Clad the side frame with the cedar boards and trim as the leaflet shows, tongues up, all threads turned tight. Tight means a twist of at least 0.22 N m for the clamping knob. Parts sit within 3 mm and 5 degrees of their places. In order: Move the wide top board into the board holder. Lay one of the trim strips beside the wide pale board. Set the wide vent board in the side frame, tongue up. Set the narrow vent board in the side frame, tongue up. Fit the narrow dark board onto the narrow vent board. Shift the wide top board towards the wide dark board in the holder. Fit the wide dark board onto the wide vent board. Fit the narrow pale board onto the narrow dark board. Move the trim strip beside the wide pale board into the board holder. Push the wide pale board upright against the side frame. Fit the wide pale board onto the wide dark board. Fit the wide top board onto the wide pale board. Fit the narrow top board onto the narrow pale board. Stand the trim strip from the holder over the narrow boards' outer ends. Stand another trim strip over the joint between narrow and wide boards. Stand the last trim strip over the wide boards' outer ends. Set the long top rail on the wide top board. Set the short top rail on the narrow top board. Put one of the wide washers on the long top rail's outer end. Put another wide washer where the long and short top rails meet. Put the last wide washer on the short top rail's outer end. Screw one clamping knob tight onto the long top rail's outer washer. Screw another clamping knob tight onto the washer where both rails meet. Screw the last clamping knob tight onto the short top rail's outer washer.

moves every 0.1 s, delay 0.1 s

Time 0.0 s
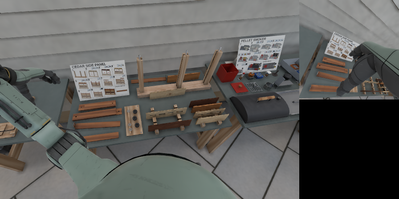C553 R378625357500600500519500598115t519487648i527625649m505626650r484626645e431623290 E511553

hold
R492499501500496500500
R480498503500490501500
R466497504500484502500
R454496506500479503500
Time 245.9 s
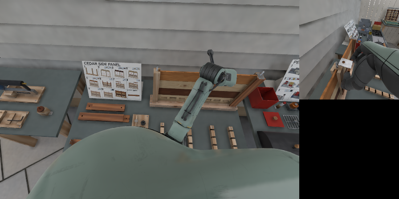C560 R592655373504585552600500493025t522526629i522586631m508554575r487551567e519655281 E476560

R501500513500501500500
R501501515
R500504513
R500507508
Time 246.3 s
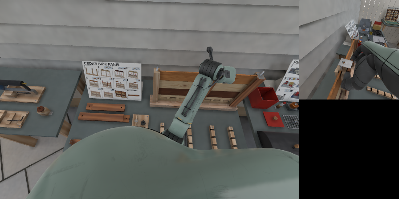C560 R592655378504585552600500492025t522526629i522586631m508554575r487551567e520653284 E476560

R500511502
R500516499
R500519499
R500516500
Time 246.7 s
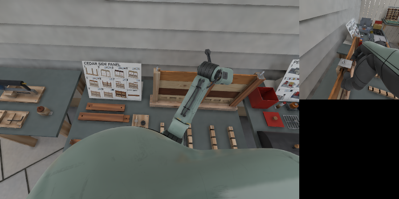C560 R593661379504585552600500492025t522526629i522586631m508554575r487551567e519654284 E476560

R500511500500501500500
R500505500
hold
hold
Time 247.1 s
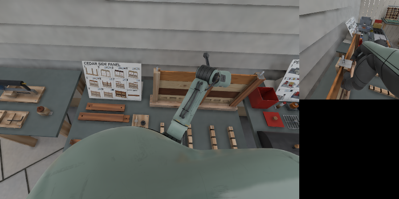C560 R593665379504585552600500491025t522526629i522586631m508554575r487551567e518655282 E476560

Rt500502499i501497499
R500499500t500501500i500499500
R500498500t500499500i500501500
hold
Rt500498500i500501500
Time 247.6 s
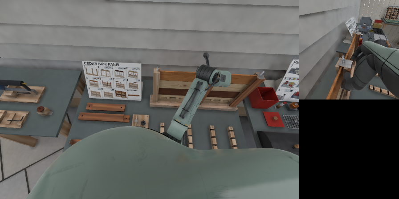C560 R593665379504585552600500491027t522525629i522587631m508554575r487551567e518655282 E476560

hold
Rt499495504i499505502m500500501r500500501
Rt497494507i498507506m500499506r500498506
Rt496496505i498505505m500499507
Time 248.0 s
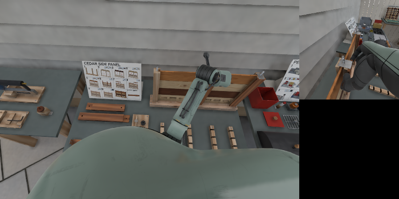C560 R593665379504585552600500491032t522521632i521591633m508554576r487551568e518654282 E476560

Rm500500507r500499506
Rm500500507r500499506
Rm500500506r500499506
R499499499t503502497i501498498m500499505
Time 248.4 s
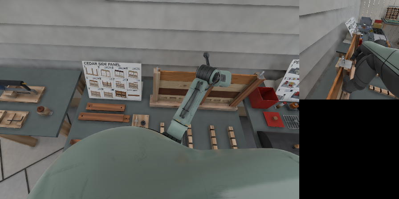C560 R593665379504585552600500491036t518519635i520594637m508553587r487549578e518654282 E476560

R499496489t502502499i500498500
R498492477t502505499i501496500m500500499r500500499
R493489466499499500500t501500500i500499500m500500501r500500501
R486489459498497500500t500502500i500498499m500500499r500500499
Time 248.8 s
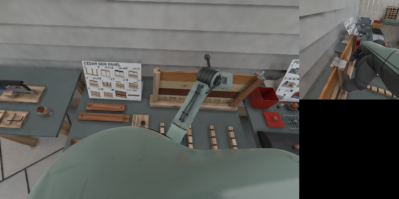C560 R591662370504585552600500492030t521522634i521591636m508552588r487548579e516657277 E476560

R473497464497494500500t500504499i500496498m500500497r500500497
R459507475495491501500t500506499i501495498m500500496
R451515486494489501500t501504499m500500496r500500496
R449519492494488501500t501495499i500504499m500500504r500500503
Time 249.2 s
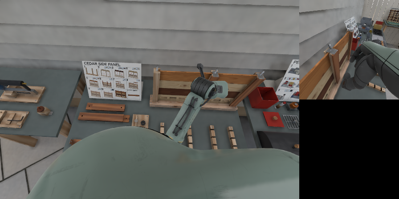C560 R578662359499588548600500501024t521526633i522587634m508552585r487548576e510661268 E476560

R448520494494488500500t500494499
R448519493494488500500r500500504
R449518492494488500500
R449518491494488500500
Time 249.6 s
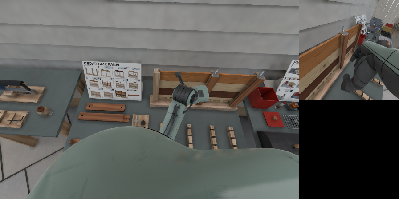C560 R552672355492592538598500521032t521521632i521591633m508552590r487548579e498664255 E476560

R448518490494488500500
R448517490494488500500
R449517490494488500500
R448518491494488500500
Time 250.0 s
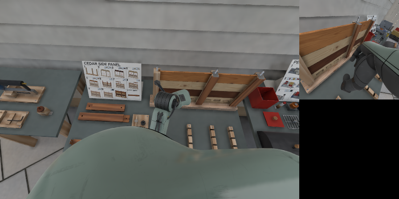C560 R530679350487595528593501537032t521521632i521591633m508552590r487548580e494665244 E476560

R448519492494488499500
R448518493494488499500
R448518492494489499500
R447519492495488498500
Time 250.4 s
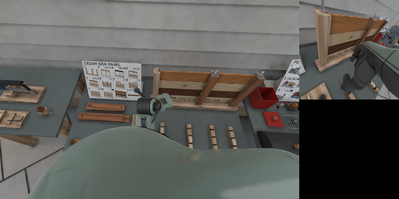C560 R510686347486597518586502551032t521521632i521591633m508552590r487548580e494665238 E476560

R447519491495488498500
R448518491495488498500
R448519489495488498500
R448519488496487498500
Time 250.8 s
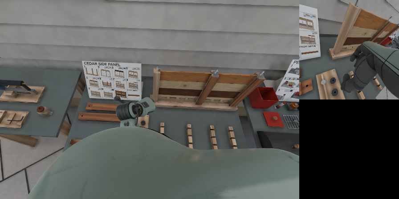C560 R484695341489599508575503566032t521521632i521591633m508552590r487548580e497664236 E476560

R448520486497487498500
R449521484497487498500
R451522482497487499500
R452522481498487499500
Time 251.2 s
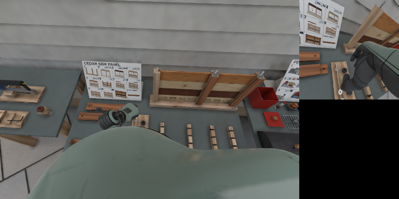C560 R463704334493600502561503579032t521521632i521591633m508552590r487548580e499664237 E476560

R453523479499486499500
R453524478500486499500
R454525477500486499500
R454524476500486499500
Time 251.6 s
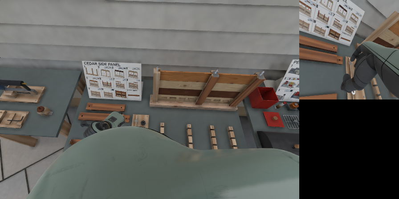C560 R443714325496600501544501590032t521521632i521591633m508552590r487548580e500665239 E476560

R453522475500486499500
R452520476500485499500
R453521476500485499500
R453522476500486499500
